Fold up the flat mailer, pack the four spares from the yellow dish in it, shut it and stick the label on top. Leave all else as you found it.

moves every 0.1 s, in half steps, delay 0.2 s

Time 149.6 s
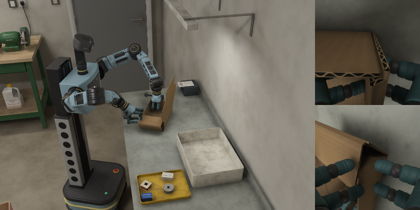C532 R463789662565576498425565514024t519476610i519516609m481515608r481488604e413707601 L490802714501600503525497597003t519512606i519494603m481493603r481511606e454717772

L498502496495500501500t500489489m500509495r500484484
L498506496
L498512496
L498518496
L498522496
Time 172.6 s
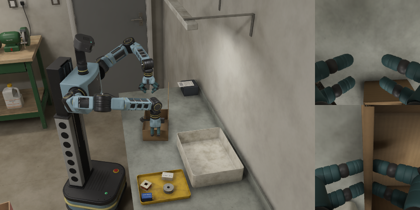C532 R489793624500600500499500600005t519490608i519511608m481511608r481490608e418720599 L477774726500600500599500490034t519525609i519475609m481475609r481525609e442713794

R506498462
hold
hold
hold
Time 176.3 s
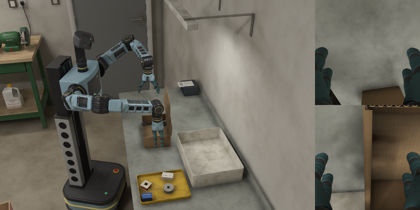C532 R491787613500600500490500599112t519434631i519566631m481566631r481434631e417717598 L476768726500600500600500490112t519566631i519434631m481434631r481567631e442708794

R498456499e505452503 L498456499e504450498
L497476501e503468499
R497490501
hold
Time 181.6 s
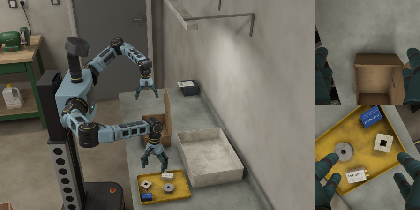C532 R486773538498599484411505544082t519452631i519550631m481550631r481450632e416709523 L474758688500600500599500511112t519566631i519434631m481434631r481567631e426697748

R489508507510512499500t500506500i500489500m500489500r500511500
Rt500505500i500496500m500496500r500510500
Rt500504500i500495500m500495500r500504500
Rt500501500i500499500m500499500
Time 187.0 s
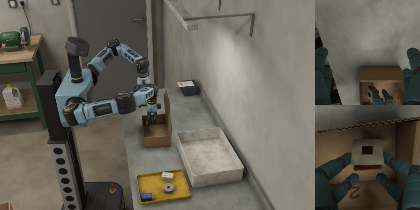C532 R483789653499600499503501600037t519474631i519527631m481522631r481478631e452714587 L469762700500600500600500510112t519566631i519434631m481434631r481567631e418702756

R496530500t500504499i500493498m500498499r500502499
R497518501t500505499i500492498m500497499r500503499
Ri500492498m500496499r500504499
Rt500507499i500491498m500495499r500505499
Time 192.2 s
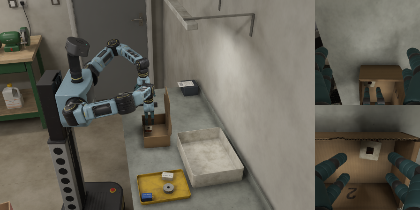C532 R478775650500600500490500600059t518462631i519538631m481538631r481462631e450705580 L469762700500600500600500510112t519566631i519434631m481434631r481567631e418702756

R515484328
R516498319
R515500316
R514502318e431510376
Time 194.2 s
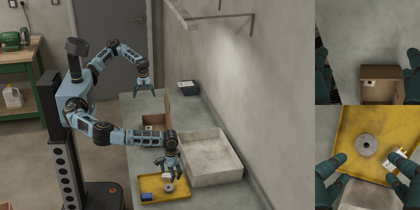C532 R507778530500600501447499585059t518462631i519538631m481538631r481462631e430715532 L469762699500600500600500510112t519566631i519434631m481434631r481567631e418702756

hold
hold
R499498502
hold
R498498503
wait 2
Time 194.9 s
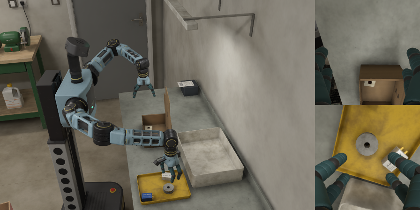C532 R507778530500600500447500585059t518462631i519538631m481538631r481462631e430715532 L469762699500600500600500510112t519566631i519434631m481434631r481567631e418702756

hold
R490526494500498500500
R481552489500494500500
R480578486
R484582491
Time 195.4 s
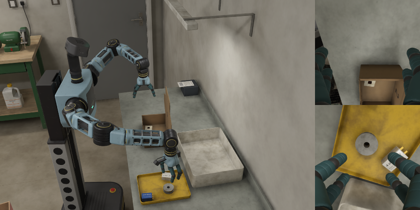C532 R507779530500600500447500585059t518462631i519538631m481538631r481462631e430715532 L469762699500600500600500510112t519566631i519434631m481434631r481567631e418702756

R491576495500498500500
R494562499
R497546501
R496532502
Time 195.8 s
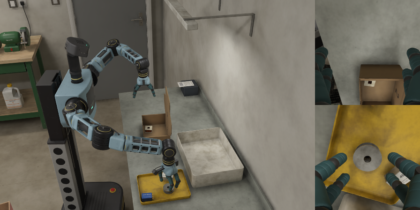C532 R504793528499600500445500584059t518462631i519538631m481538631r481462631e430721531 L469762699500600500600500510112t519566631i519434631m481434631r481567631e418702756

R497518501
R497508501
hold
hold
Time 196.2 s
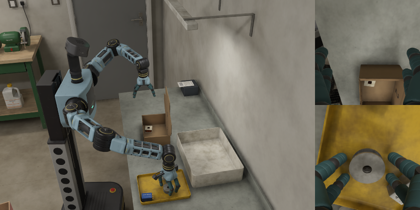C532 R504799528499600500445500583059t518462631i519538631m481538631r481462631e431723532 L469762699500600500600500510112t519566631i519434631m481434631r481567631e418702756

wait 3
R496496502
hold
hold
R497498501
hold
hold
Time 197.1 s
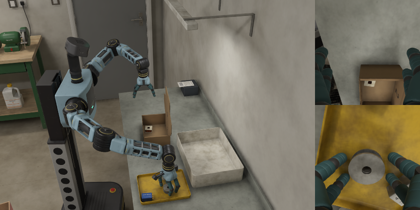C532 R504799528500600500445500583059t518462631i519538631m481538631r481462631e430723532 L469762699500600500600500510112t519566631i519434631m481434631r481567631e418702756

Rt500512500i500488500m500488500r500512500
hold
Rt500512500i500488500m500488500r500512500
Rt500511500i500488500m500488500r500512500
Rt500504499i500493498m500494498r500506498
Rt500506497i500488496m500489496r500511496
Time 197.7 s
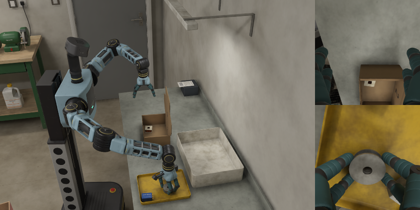C532 R504799528499600500445500583038t518473631i519528631m481527631r481473631e430723532 L469762699500600500600500510112t519566631i519434631m481434631r481567631e418702756

Rt500509496i500483494m500484494r500516494
Rm500486495r500515495
R497492501i500486495m500487496
R497480501
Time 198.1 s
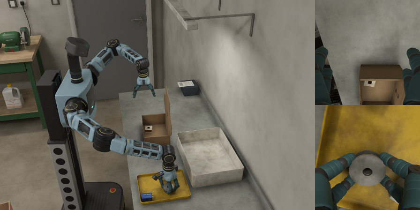C532 R504799528499600500445500583031t519477630i519524631m481523630r481476630e430723532 L469762699500600500600500510112t519566631i519434631m481434631r481567631e418702756

R497444501
R496394502i500486496e488454493
R491360520500504500500
R477350551500512500500t500509497i500484495m500485495r500517494
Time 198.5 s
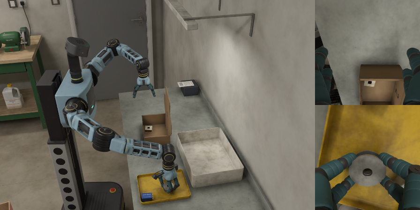C532 R504794528500600500445500583030t519477630i519524630m481523630r481477630e429720531 L469762699500600500600500510112t519566631i519434631m481434631r481567631e418702756

R462378592500524500500t500511497i500481494m500482494r500519493
R448424627500534500500t500512496i500479492m500480493r500521492
R440464653500542500500
R436488664502544501500
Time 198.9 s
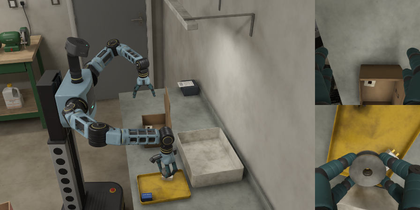C532 R501772538501600500452501588030t519478630i519524630m481523630r481477630e424711527 L469762699500600500600500510112t519566631i519434631m481434631r481567631e418702756

R435496669502546501500i500479493e514478515
R437498670503546502500
R442498673503538502500
R449500674503526502500
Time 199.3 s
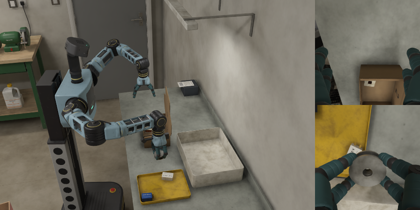C532 R491769564501600499475501597029t519478629i519523630m481522630r481477630e424708528 L469762699500600500600500510112t519566631i519434631m481434631r481567631e418702756

R460500678502514501500
R469500679
R475498680e578478608
R477498681e572480619
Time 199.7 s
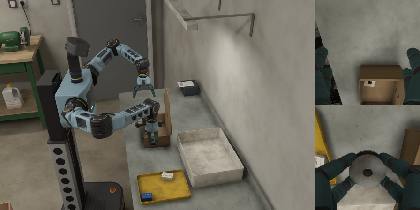C532 R484769593501600499490501600029t519478629i519523630m481522630r481477630e434704539 L469762699500600500600500510112t519566631i519434631m481434631r481567631e418702756

R477514672
R479542657
R483584620
R489626570
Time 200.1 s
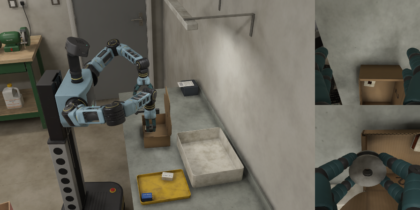C532 R481769619500600499491501600029t519478629i519523630m481522630r481477630e443702554 L469762699500600500600500510112t519566631i519434631m481434631r481567631e418702756

R493638528
R494618506
R496582500503500499500
R496552500
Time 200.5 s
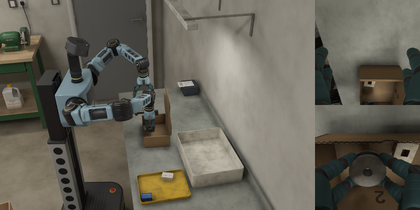C532 R479789634500600499491501600029t519478629i519523630m481522630r481477630e450711568 L469762700500600500600500510112t519566631i519434631m481434631r481567631e418702756

R496530500
R498514499
hold
hold
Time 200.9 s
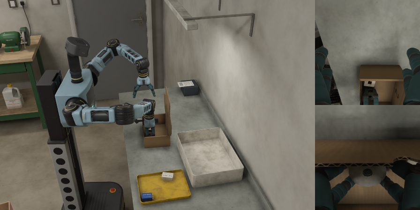C532 R479798635500600500491500600029t519478629i519523630m481522630r481477630e451715569 L469762700500600500600500510112t519566631i519434631m481434631r481567631e418702756

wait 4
R498500496
hold
hold
R499498497
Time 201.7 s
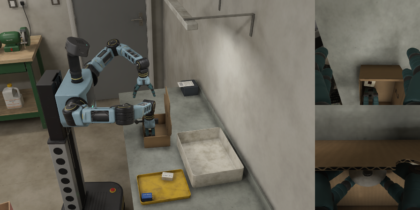C532 R479799634500600500491500600029t519478629i519523630m481522630r481477630e451715569 L469762700500600500600500510112t519566631i519434631m481434631r481567631e418702756

hold
Rt499511497i501479493m501480493r501521493
Rt499508498i501484495m501485495r501516495
Rt500503500i500495499m500495499r500505499
Rt500499500i500501500m500501500r500499500
R497496498t500497500i500503500m500503500r500497500
Rt500496500i500504500m500505500r500496500
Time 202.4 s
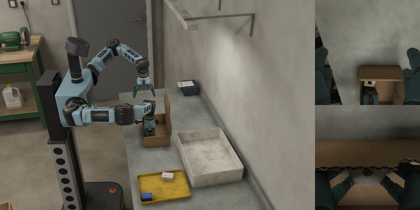C532 R479799634500600500491500600031t519477630i519524630m481523630r481476630e451715569 L469762700500600500600500510112t519566631i519434631m481434631r481567631e418702756

Rt500482500i500518500m500518500r500482500
Rt500470499i500526500m500530499r500474500
R499486497t500477500i500520500m500523500r500479500
R499466497t500490500i500511500m500511500r500489500
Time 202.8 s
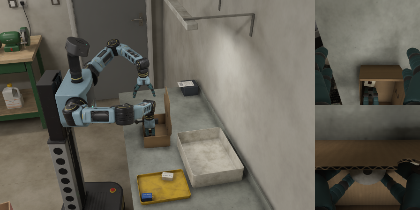C532 R479799634500600500491500600054t519465631i519535631m481535631r481466631e451715569 L469762700500600500600500510112t519566631i519434631m481434631r481567631e418702756

R498416499t500500501m500503500r500496500
R497372494
R500350465
R503362428e464438435
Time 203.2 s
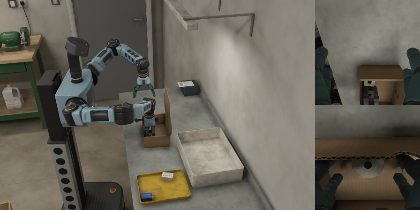C532 R479791634500600500491500600085t519449631i519550631m481551631r481450631e450710567 L469762700500600500600500510112t519566631i519434631m481434631r481567631e418702756

R510408381e452460404
R513452345
R515486321
R516498315
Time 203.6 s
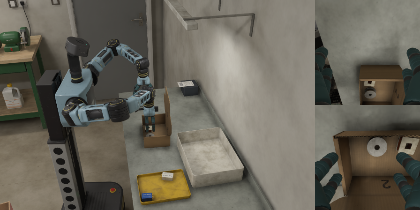C532 R480770622501600500491500600085t519449631i519550631m481551631r481450631e442702552 L469762700500600500600500510112t519566631i519434631m481434631r481567631e418702756

R524506314499502502500
R533510318497506501500
R553516324497516501500
R570522330497528501500e475522471
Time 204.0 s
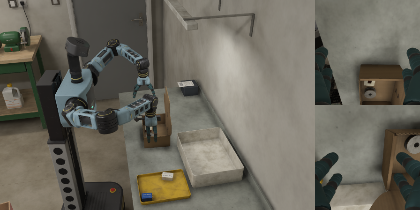C532 R484769592500600501491499600085t519449631i519550631m481551631r481450631e430706534 L469762699500600500600500510112t519566631i519434631m481434631r481567631e418702756

R585528336497538501500e499516495
R594530340497542501500 L499500502
R597532344498542499500
R592530352497540498500
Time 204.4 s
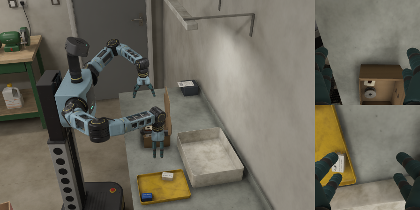C532 R496773564499600501507499600085t519449631i519550631m481551631r481450631e428709531 L469762699500600500600500510112t519566631i519434631m481434631r481567631e418701756

R563522393497528498500
R532512442
R509504480497506498500
hold
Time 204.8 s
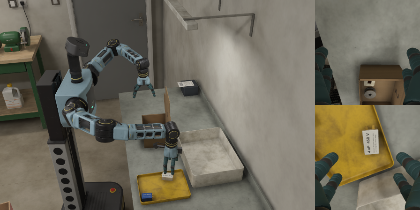C532 R509777543499600502526499597085t519449631i519550631m481551631r481450631e434713536 L470762699500600500600500510112t519566631i519434631m481434631r481567631e418702757

hold
hold
R479520488491500495500
R462540478483500490500
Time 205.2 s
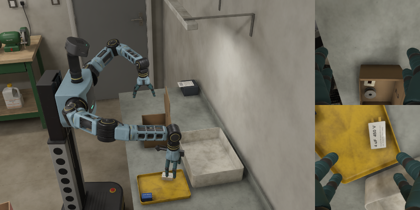C532 R511778540499600500528500596085t519449631i519550631m481551631r481450631e435714537 L469762699500600500600500510112t519566631i519434631m481434631r481567631e418702757

R455562474481500489500
R463568480484500491500
R477560489
R489544496
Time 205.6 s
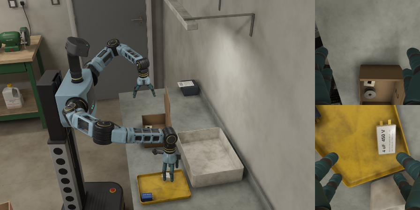C532 R507783537504600493528506596085t519449631i519550631m481551631r481450631e429714532 L469762699500600500600500510112t519566631i519434631m481434631r481567631e418702757

R496528500
R497518501
R497510501
hold
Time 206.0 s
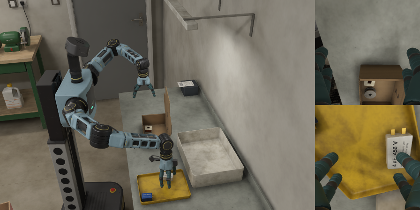C532 R504793536505599489529509595085t519449631i519550631m481551631r481450631e428717530 L470762699500600500600500510112t519566631i519434631m481434631r481567631e418702756

hold
hold
R497504498
R497502494
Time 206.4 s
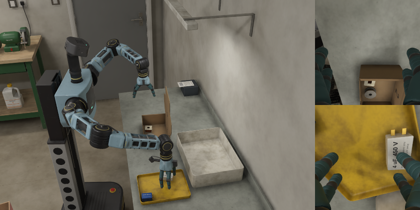C532 R504793536506599490529508595085t519449631i519550631m481551631r481450631e428717530 L469762699500600500600500510112t519566631i519434631m481434631r481567631e418702756

R498502487i500501501
R499502478i500500501
R498502471
R499500467i500496501
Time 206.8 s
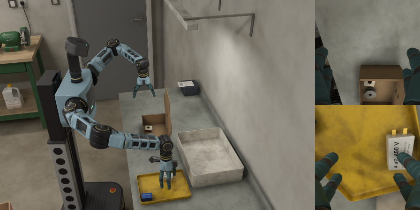C532 R504793535505599490529508595087t519449631i519552630m481551631r481450631e428717530 L469762700500600500600500510112t519566631i519434631m481434631r481567631e418702756

R499498474i500494501
R498490483
R498474492i500493501
R500452504500498500500i500496501
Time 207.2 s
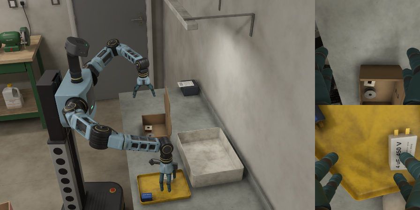C532 R504793530505599490529508596088t519449631i519554631m481551631r481450631e427718529 L469762699500600500600500510112t519566631i519434631m481434631r481567631e418702756

R511426548510484506500i500499500
R523412588521472512500i500502500e538470538
R520430584518474513500
R512460554511484509500
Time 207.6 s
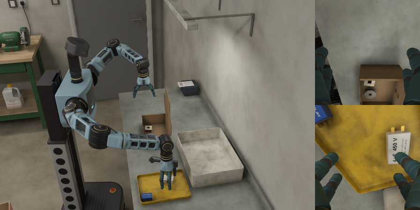C532 R505787531505600491527507596083t519449631i519549632m481551631r481450631e427716529 L469762699500600500600500510112t519566631i519434631m481434631r481567631e418702756

hold
hold
hold
hold
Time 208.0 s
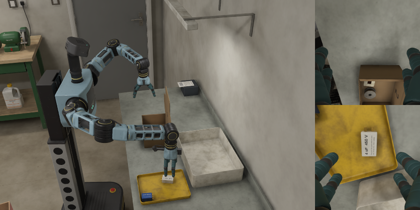C532 R508778542499600500515500599085t519449631i519550632m481551631r481450631e432712534 L470762700500600500600500510112t519566631i519434631m481434631r481567631e418702756

R495508501t499512500i500490499m500487500r500512500
R492516502500498500500
R487524502500496500500t500511500i500489500m500488500r500512500
R487526502t500510500i500488500m500489500r500511500
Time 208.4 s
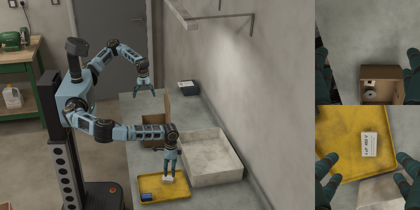C532 R507778542500600500515500599080t519452631i519549632m481549631r481452631e432712534 L469762699500600500600500510112t519566631i519434631m481434631r481567631e418702756

R487528502500496500500t500508499i500487499m500488499r500512499
R490528501t500504500i500496500m500496500r500504500
R492528502t500508499i500489499m500489499r500511499
R492528502501498498500t500500501i500500501m500501500r500499500
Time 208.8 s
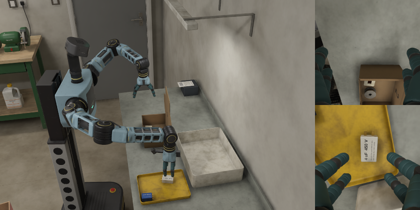C532 R506782543499600500513500599051t518467631i519534631m481533631r481467631e431714533 L469762699500600500600500510112t519566631i519434631m481434631r481567631e418702756

R495528501t500499500i500501500
R495526501
R497526501
R497528501
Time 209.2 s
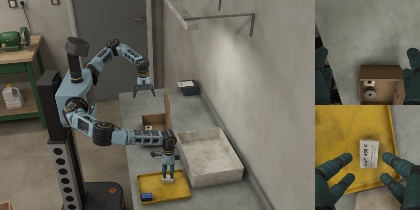C532 R505788543500600500512500599046t518469631i519531631m481531631r481469631e430716532 L469762699500600500600500510112t519566631i519434631m481434631r481567631e418702756

R497536501
R497542501
R497540501
R497532501
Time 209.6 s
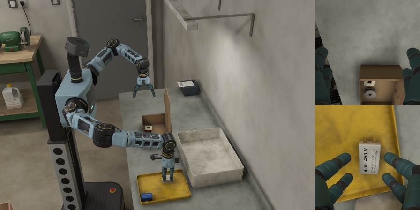C532 R505793543500600500512500599047t518468631i519532631m481532631r481468631e431718533 L469762699500600500600500510112t519566631i519434631m481434631r481567631e418702756

R497520501
hold
hold
hold
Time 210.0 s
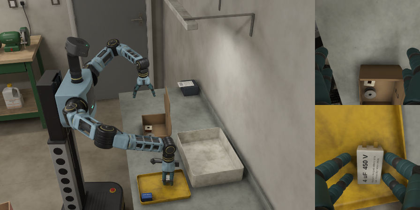C532 R505799543500600500511500599047t518468631i519532631m481532631r481468631e432720533 L469762699500600500600500510112t519566631i519434631m481434631r481567631e418702756

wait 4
R496498502
hold
hold
hold
Rt500506500i500494500m500494500r500506500
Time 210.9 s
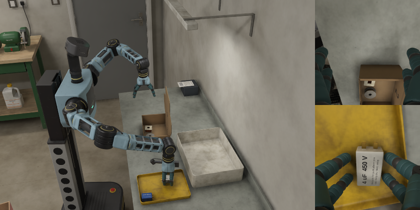C532 R504799543500600500511500599047t518468631i519532631m481532631r481468631e432720533 L469762699500600500600500510112t519566631i519434631m481434631r481567631e418702756

Rt500512500i500488500m500488500r500512500
Rt500512500i500488500
Rt500510500i500489500m500489500r500511500
Rt500504498i500492497m500493498r500507498
Rt500510495i500483493m500484494r500516494
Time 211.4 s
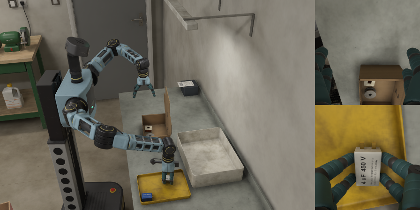C532 R504799543500600500512500599032t518477631i519525631m481525631r481476631e432720533 L469762699500600500600500510112t519566631i519434631m481434631r481567631e418702756

R500498500t500515493i500475489m500476490r500523490
R498486499t500515495i500476491m500477491
R497468501
R496420502
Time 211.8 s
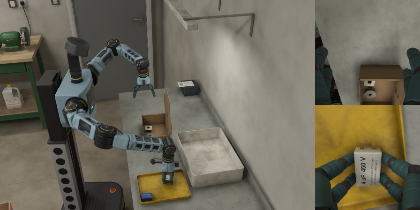C532 R505799543500600500511500599030t518477630i519524631m481523631r481477631e432720533 L469762699500600500600500510112t519566631i519434631m481434631r481567631e418702756

R497374510
R490352536500494500500
R483360571499490502500e494442506
R474402615499482502500
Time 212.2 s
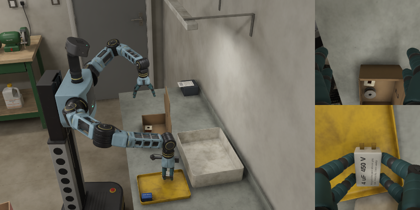C532 R505785544500600501511499599030t518477630i519524631m481523631r481477631e429714531 L469762699500600500600500510112t519566631i519434631m481434631r481567631e418702756

R468444648499476502500
R464478667499474502500
R466492675500474500500
R470496677502480501500
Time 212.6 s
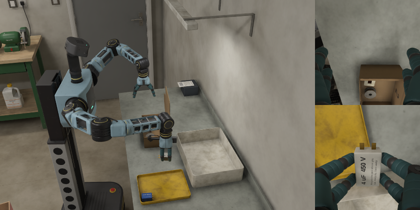C532 R502770559500600500503500600030t518477630i519524631m481523631r481477631e429708533 L469762699500600500600500510112t519566631i519434631m481434631r481567631e418702756

R475498680e556482577
R479498681
R484498681
R485500679
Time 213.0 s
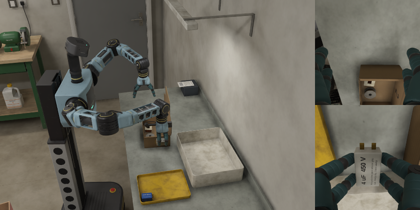C532 R497769592500600499491501600030t518477630i519524631m481523631r481477631e439705545 L469762699500600500600500510112t519566631i519434631m481434631r481567631e418702756

R486500682
R487500680
R486502677
R485528663
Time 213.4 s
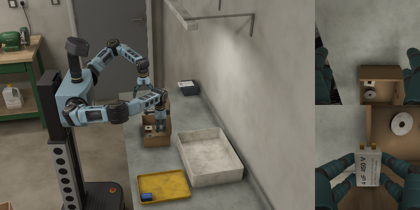C532 R495769618499600499491501600030t518477630i519524631m481523631r481477631e446704560 L469762700500600500600500510112t519566631i519434631m481434631r481567631e418702756

R487560641
R491608594
R495638548
R495630516
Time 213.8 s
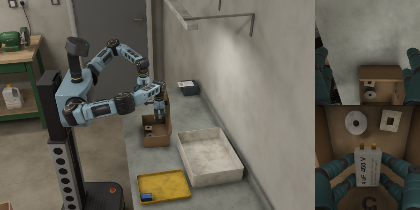C532 R493775648499600499491501600030t518477630i519524631m481523631r481477631e452710587 L469762700500600500600500510112t519566631i519434631m481434631r481567631e418702756

R497600501
R496564500
R496540500
R497520498
